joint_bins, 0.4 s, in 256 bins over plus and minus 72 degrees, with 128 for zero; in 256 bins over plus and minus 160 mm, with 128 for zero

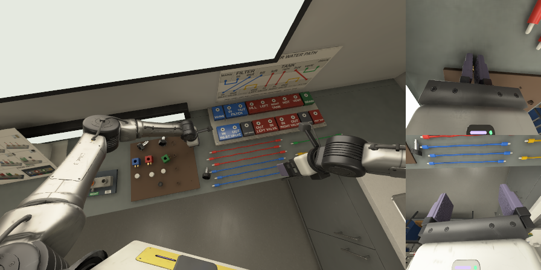R joints -46 138 18 135 84 -38 46, 370 -269 331, 7 5 -100, 52 -85 -1, 94. L joints 56 26 -104 78 64 -47 -7, 481 108 20, 7 -19 -98, -94 -34 0, 8. Torso joints 614. Base. Head 12 69. Camera 215 12 837, 36 8 -93, 21 -98 0

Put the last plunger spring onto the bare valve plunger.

128 128 128 128 128 128 128 255 133 149 125 156 121 126 136 16 129 128 128 128 128 128
